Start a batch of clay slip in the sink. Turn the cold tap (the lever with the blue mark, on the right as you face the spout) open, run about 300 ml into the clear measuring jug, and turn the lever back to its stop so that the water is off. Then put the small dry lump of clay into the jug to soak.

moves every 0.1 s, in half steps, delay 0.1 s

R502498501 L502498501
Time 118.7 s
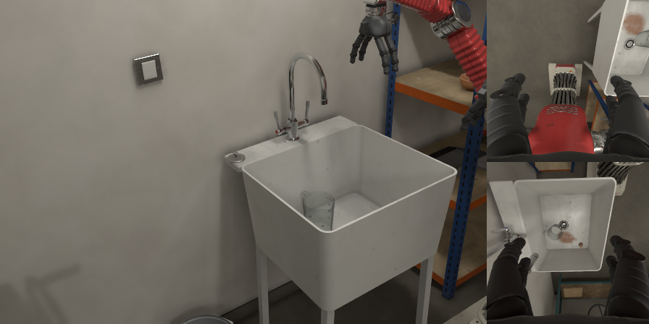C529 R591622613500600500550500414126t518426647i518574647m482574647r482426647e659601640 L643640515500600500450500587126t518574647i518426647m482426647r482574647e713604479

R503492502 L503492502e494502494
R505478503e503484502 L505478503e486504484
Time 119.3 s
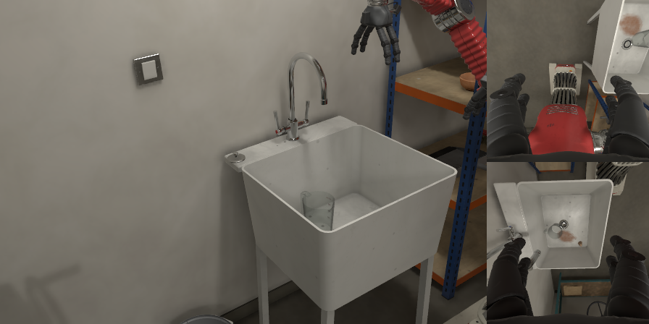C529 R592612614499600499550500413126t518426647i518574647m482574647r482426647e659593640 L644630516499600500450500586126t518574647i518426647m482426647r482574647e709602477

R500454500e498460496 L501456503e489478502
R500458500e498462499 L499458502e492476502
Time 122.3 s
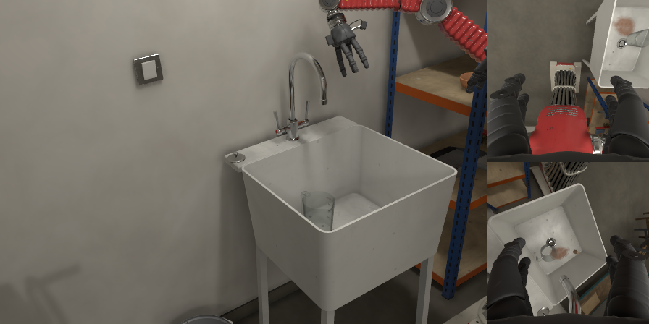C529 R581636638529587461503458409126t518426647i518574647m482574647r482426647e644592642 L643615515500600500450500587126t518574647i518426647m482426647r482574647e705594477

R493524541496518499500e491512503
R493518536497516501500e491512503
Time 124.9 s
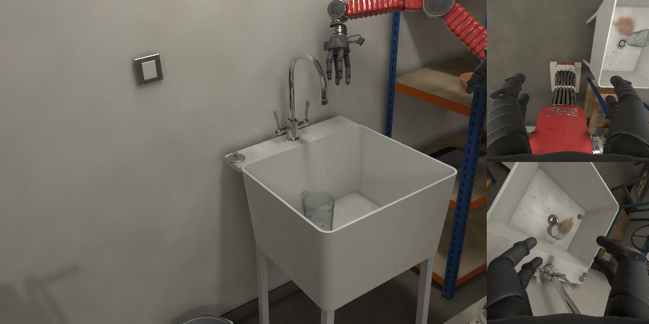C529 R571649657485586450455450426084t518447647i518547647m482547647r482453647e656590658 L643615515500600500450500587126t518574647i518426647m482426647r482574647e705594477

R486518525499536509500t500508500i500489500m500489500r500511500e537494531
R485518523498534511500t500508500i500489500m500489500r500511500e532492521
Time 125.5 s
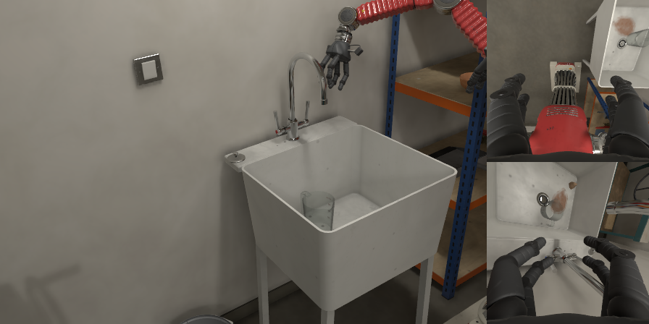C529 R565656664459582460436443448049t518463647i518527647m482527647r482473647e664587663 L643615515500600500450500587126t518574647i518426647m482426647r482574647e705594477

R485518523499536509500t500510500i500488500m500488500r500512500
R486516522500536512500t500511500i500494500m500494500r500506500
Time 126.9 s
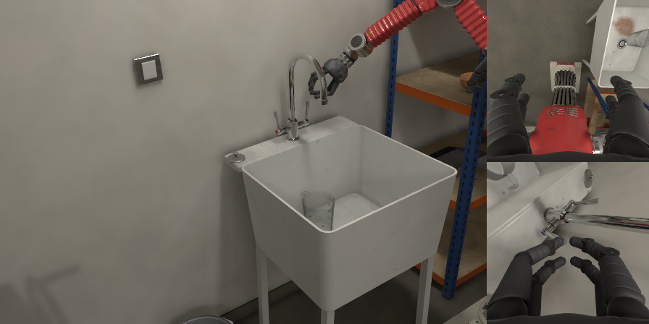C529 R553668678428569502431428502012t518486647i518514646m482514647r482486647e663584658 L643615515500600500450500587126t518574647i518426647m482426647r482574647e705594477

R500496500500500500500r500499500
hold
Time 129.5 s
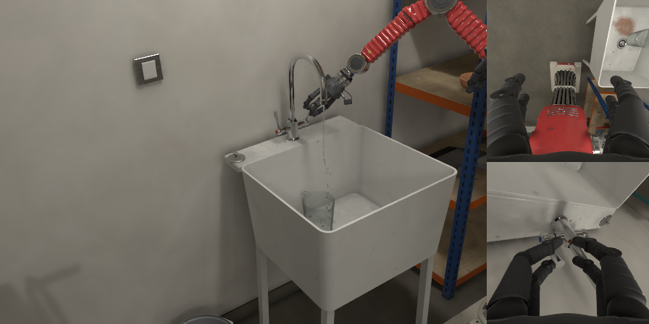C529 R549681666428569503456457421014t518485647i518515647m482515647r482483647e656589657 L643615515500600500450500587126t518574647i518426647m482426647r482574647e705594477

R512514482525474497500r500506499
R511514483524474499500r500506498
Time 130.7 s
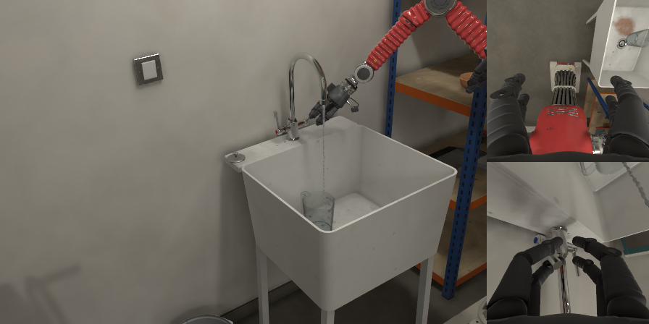C529 R552687661428569502487490401014t518485647i518515647m482515647r482486646e655589656 L643615515500600500450500587126t518574647i518426647m482426647r482574647e705594477

hold
Rr500504499
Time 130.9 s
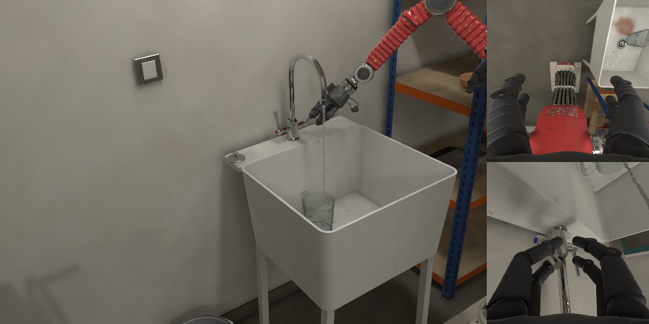C529 R552687661428569502487490401014t518485647i518515647m482515647r482486646e655589656 L643615515500600500450500587126t518574647i518426647m482426647r482574647e705594477

hold
hold
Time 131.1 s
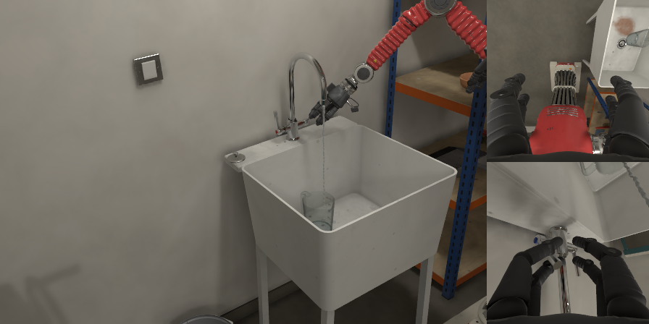C529 R552687661428569502487490401014t518485647i518515647m482515647r482486646e655589656 L643615515500600500450500587126t518574647i518426647m482426647r482574647e705594477

hold
Rr500503499
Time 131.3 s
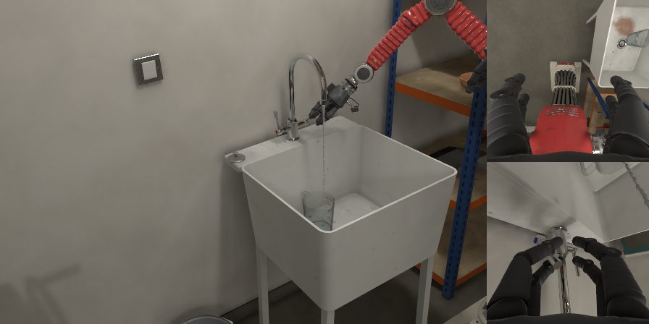C529 R552687661428569502487490401014t518485647i518515647m482515647r482486646e655589656 L643615515500600500450500587126t518574647i518426647m482426647r482574647e705594477

hold
hold
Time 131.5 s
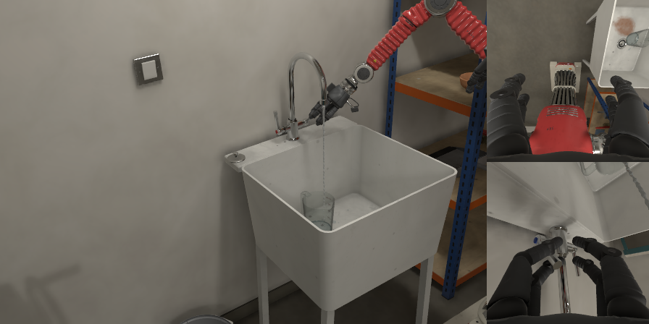C529 R552687661428569502487490401014t518485647i518515647m482515647r482486646e655589656 L643615515500600500450500587126t518574647i518426647m482426647r482574647e705594477

hold
hold
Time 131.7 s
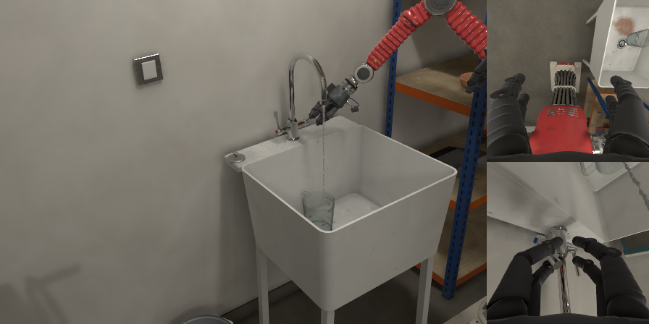C529 R552687661428569502487490401014t518485647i518515647m482515647r482486646e655589656 L643615515500600500450500587126t518574647i518426647m482426647r482574647e705594477

hold
Rr500502500
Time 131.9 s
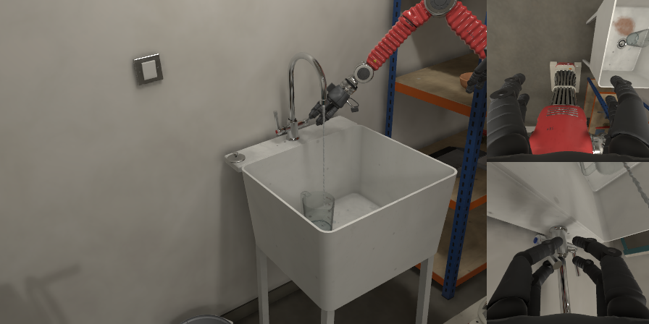C529 R552687661428569502487490401014t518485647i518515647m482515647r482486646e655589656 L643615515500600500450500587126t518574647i518426647m482426647r482574647e705594477

hold
hold
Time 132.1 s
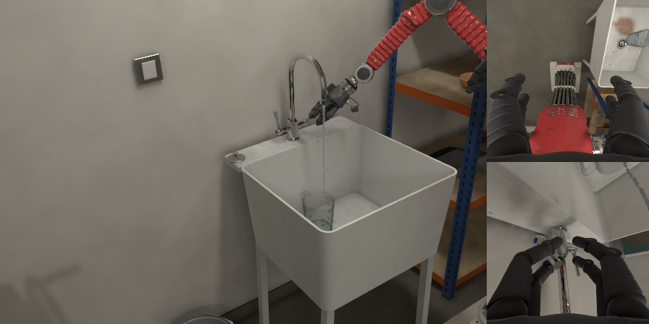C529 R552687661428569502487490401014t518485647i518515647m482515647r482485647e655589656 L643615515500600500450500587126t518574647i518426647m482426647r482574647e705594477

hold
Rr500503499
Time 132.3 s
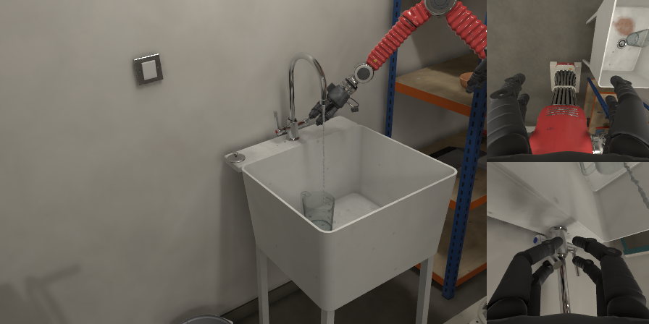C529 R552687661428569502487490401014t518485647i518515647m482515647r482485647e655589656 L643615515500600500450500587126t518574647i518426647m482426647r482574647e705594477

hold
hold
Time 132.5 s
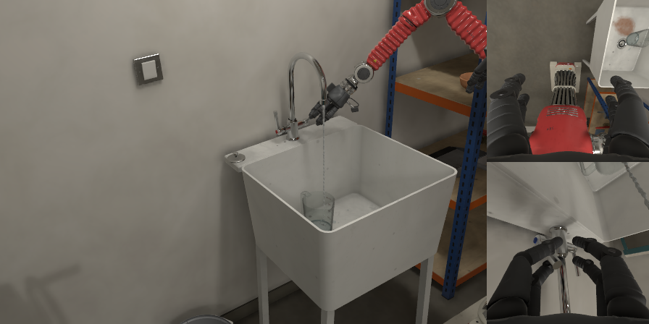C529 R552687661428569502487490401014t518485647i518515647m482515647r482485647e655589656 L643615515500600500450500587126t518574647i518426647m482426647r482574647e705594477

hold
hold
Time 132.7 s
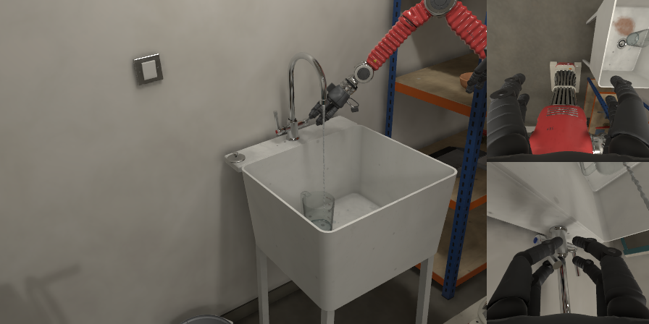C529 R552687661428569502487490401014t518485647i518515647m482515647r482485647e655589656 L643615515500600500450500587126t518574647i518426647m482426647r482574647e705594477

Rr500502499
hold
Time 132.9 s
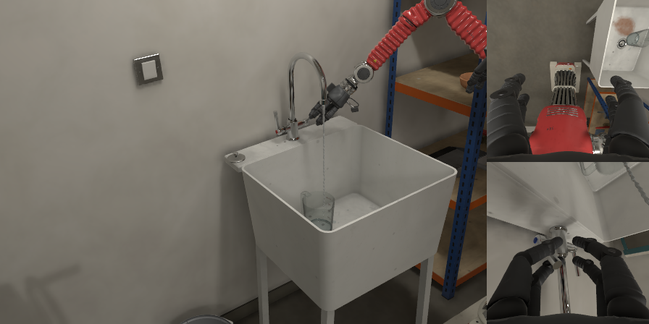C529 R552687661428569502487490401014t518485647i518515647m482515647r482485647e655589656 L643615515500600500450500587126t518574647i518426647m482426647r482574647e705594477

hold
hold
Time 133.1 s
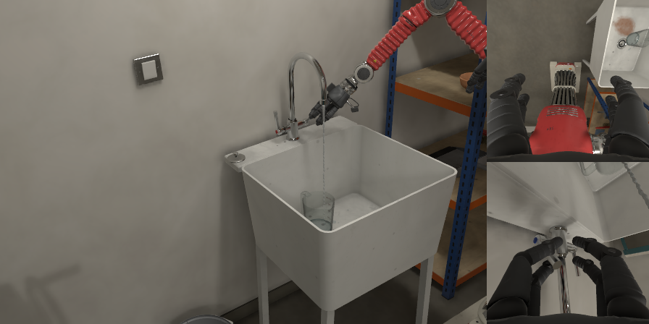C529 R552687661428569502487490401014t518485647i518515647m482515647r482485646e655589656 L643615515500600500450500587126t518574647i518426647m482426647r482574647e705594477

R506502499
hold
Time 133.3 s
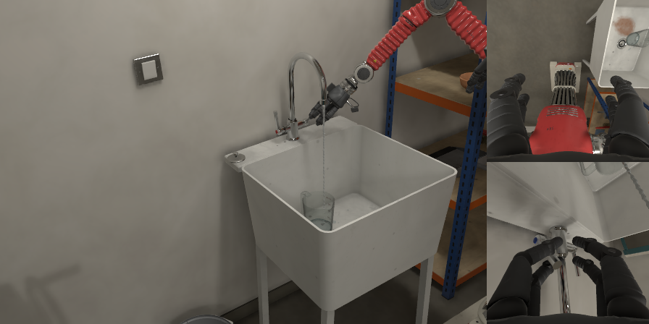C529 R552687661428569502487490401014t518485647i518515647m482515647r482485646e655589656 L643615515500600500450500587126t518574647i518426647m482426647r482574647e705594477

hold
hold
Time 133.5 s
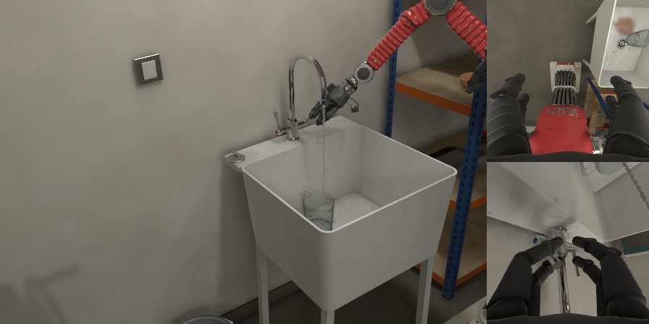C529 R552687661428569502487490401014t518485647i518515647m482515647r482485646e655589656 L643615515500600500450500587126t518574647i518426647m482426647r482574647e705594477

hold
hold
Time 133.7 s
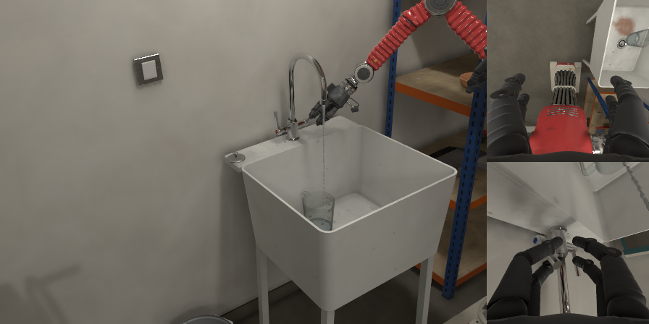C529 R552687661428569502487490401014t518485647i518515647m482515647r482485646e655589656 L643615515500600500450500587126t518574647i518426647m482426647r482574647e705594477

hold
hold
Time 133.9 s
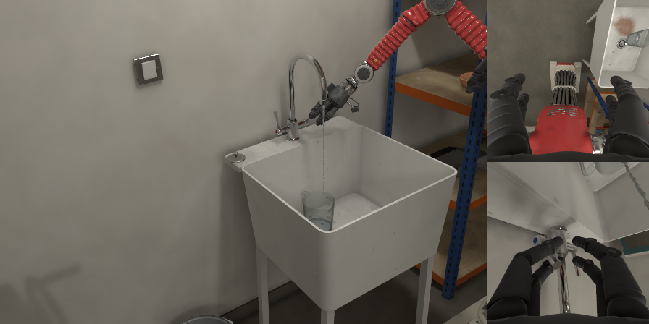C529 R552687661428569502487490401014t518485647i518515647m482515647r482485646e655589656 L643615515500600500450500587126t518574647i518426647m482426647r482574647e705594477

hold
hold
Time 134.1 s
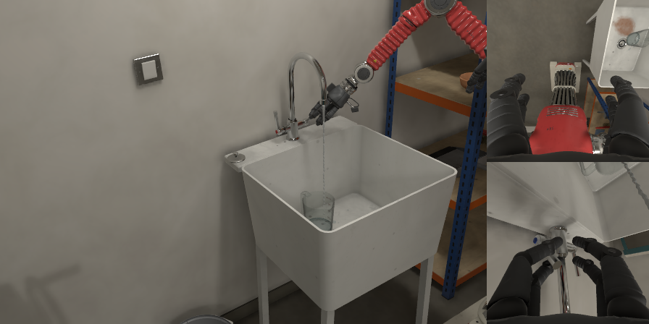C529 R552687661428569502487490401014t518485647i518515647m482515647r482485646e655589656 L643615515500600500450500587126t518574647i518426647m482426647r482574647e705594477

hold
hold
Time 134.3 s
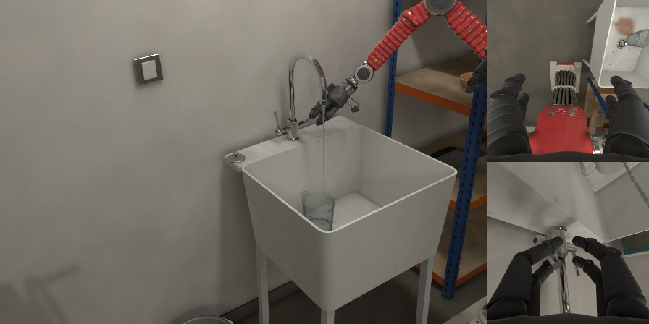C529 R552687661428569502487490401014t518485647i518515647m482515647r482485646e655589656 L643615515500600500450500587126t518574647i518426647m482426647r482574647e705594477

hold
hold
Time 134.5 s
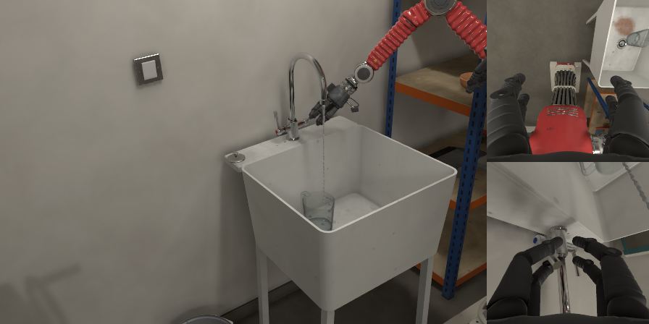C529 R552687661428569502487490401014t518485647i518515647m482515647r482485646e655589656 L643615515500600500450500587126t518574647i518426647m482426647r482574647e705594477

hold
hold
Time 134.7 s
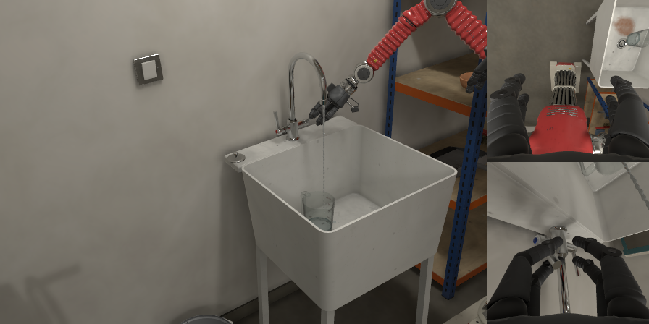C529 R552687661428569502487490401014t518485647i518515647m482515647r482485646e655589656 L643615515500600500450500587126t518574647i518426647m482426647r482574647e705594477

hold
hold
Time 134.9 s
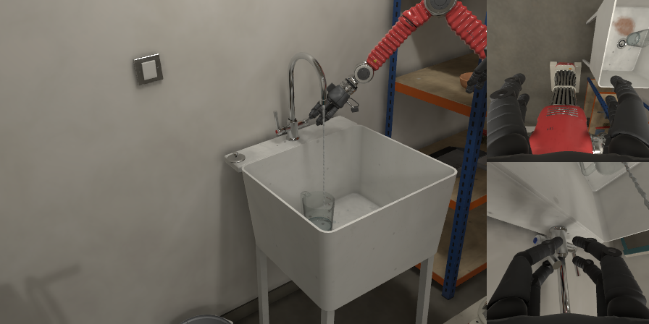C529 R552687661428569502487490401014t518485647i518515647m482515647r482485646e655589656 L643615515500600500450500587126t518574647i518426647m482426647r482574647e705594477

hold
hold
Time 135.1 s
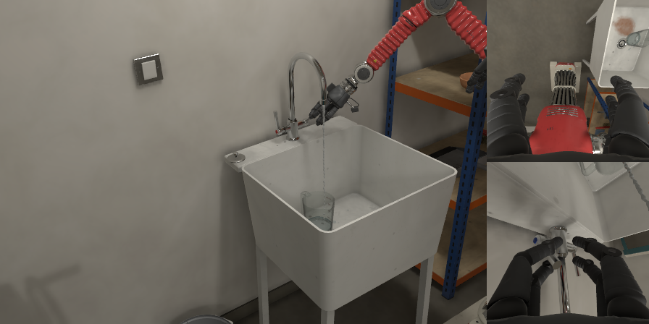C529 R552687661428569502487490401014t518485647i518515647m482515647r482485646e655589656 L643615515500600500450500587126t518574647i518426647m482426647r482574647e705594477

hold
hold
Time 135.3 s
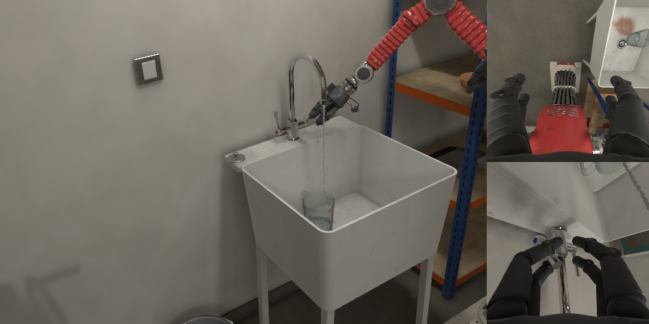C529 R552687661428569502487490401014t518485647i518515647m482515647r482485646e655589656 L643615515500600500450500587126t518574647i518426647m482426647r482574647e705594477

R504502501
R501496503491508499500r500503500
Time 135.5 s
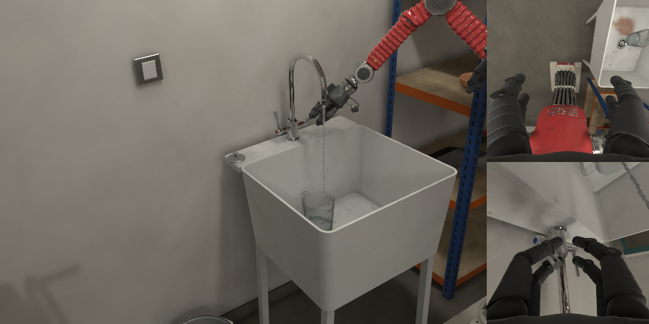C529 R552687661428569502487490401014t518485647i518515647m482515647r482485646e655589656 L643615515500600500450500587126t518574647i518426647m482426647r482574647e705594477

R498490506481518500500
R496486509476524501500r500502500
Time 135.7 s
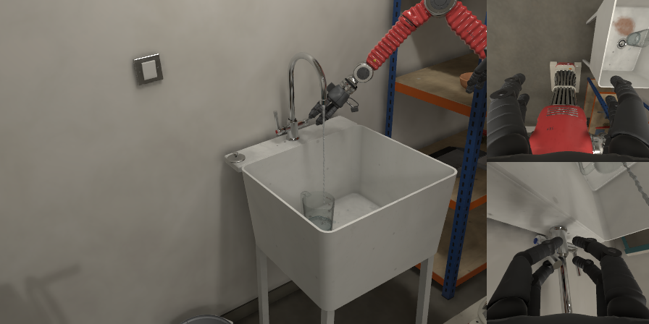C529 R552686661428570502482484403014t518485647i518515647m482515647r482487647e655589656 L643615515500600500450500587126t518574647i518426647m482426647r482574647e705594477

R495484511476524501500
R492482512476524501500r500499500
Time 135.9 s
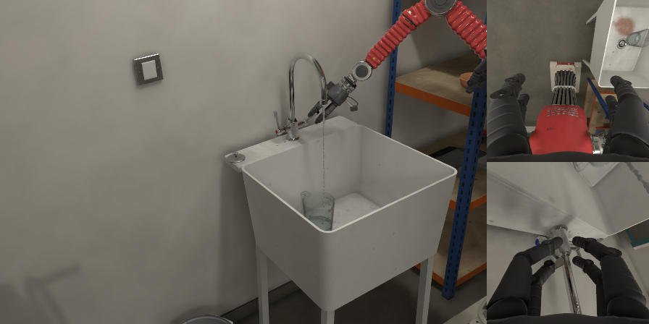C529 R551685662428570502474476407014t518485647i518515647m482515647r482487646e655589657 L643615515500600500450500587126t518574647i518426647m482426647r482574647e705594477

R491482513475526503500r500498500
R491482513473526501500
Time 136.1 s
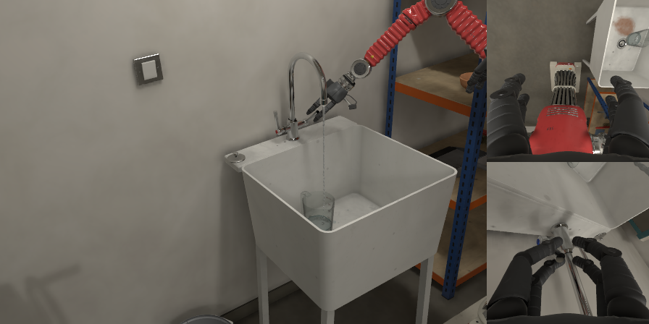C529 R550683664428570502465467412014t518485647i518515647m482515647r482487646e656589657 L643615515500600500450500587126t518574647i518426647m482426647r482574647e705594477

R493484515473526501500
R492482516473528501500r500499500
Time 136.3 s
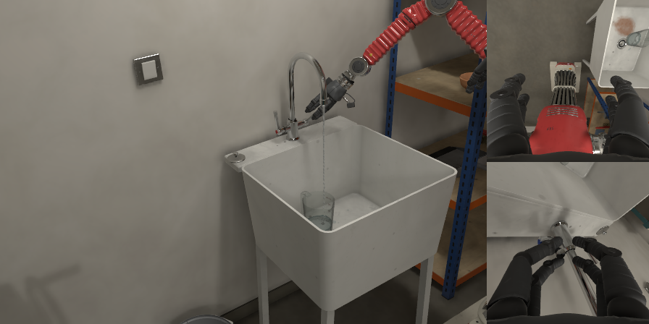C529 R550683665429570502458459419014t519485647i518515647m482515647r482486646e656590658 L643615515500600500450500587126t518574647i518426647m482426647r482574647e705594477

R488480518472528503500
R488480518472528503500
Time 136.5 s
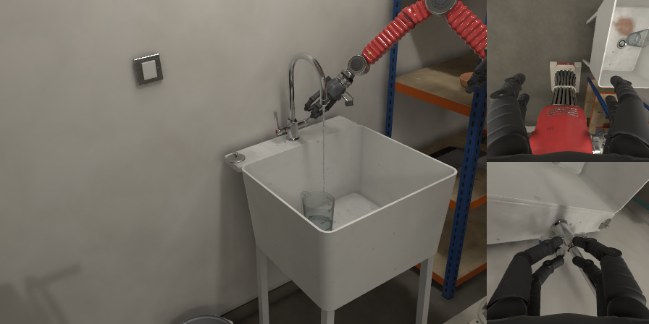C529 R549681666429570502450451429015t519484647i518515647m482515647r482485646e656590658 L643615515500600500450500587126t518574647i518426647m482426647r482574647e705594477

R489482521473528501500t499501499
R487484520473528501500
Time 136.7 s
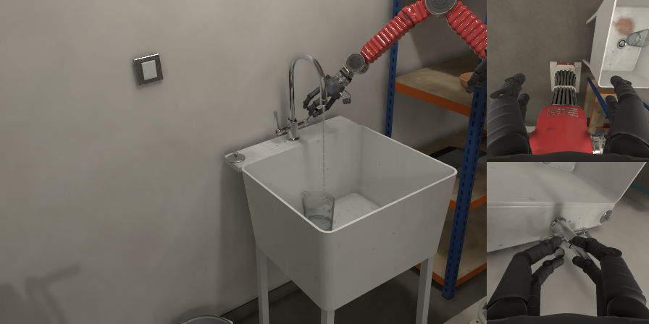C529 R548680668429570502443444440015t519483647i518515647m482515647r482485646e656590658 L643615515500600500450500587126t518574647i518426647m482426647r482574647e705594477

R487486520473528501500
R488486523475528503500t498503499
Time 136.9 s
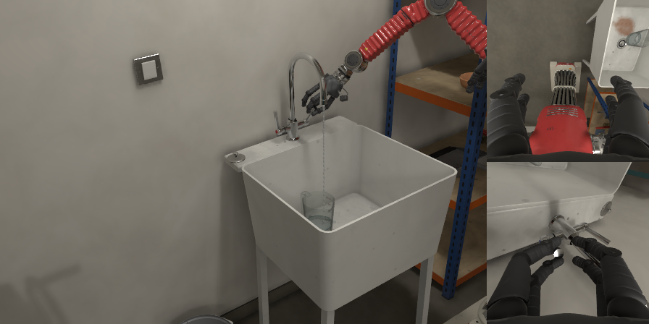C529 R547679670429570502436437455016t519483647i518515647m482515647r482485646e655590657 L643615515500600500450500587126t518574647i518426647m482426647r482574647e705594477

R489486524475526503500
R489488524475526503500t499504499
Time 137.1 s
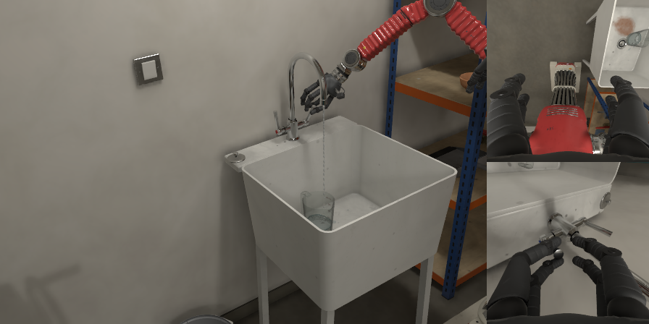C529 R546678671429570502434434464016t518483647i518515647m482515647r482485646e655590657 L643615515500600500450500587126t518574647i518426647m482426647r482574647e705594477

R489490524475526503500t499504499
R490490522476524504500t499504499
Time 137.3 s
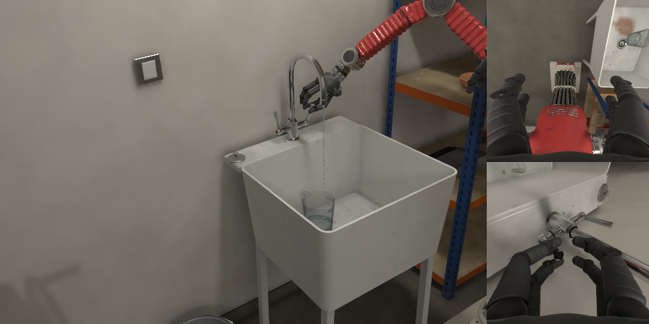C529 R545678673429570502431431477015t518484647i518515647m482515647r482485646e654591657 L643615515500600500450500587126t518574647i518426647m482426647r482574647e705594477

R490492522477524502500t499504499
R492494523477522502500
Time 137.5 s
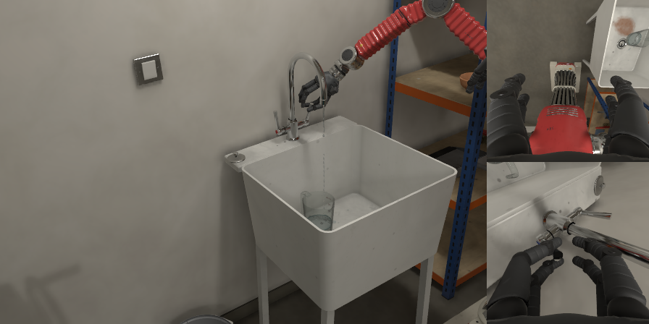C529 R544677675429570502430429489015t518484646i518515647m482515647r482485646e654591657 L643615515500600500450500587126t518574647i518426647m482426647r482574647e705594477

R492494523480520501500t500504500e496510507
R492496523489514502500
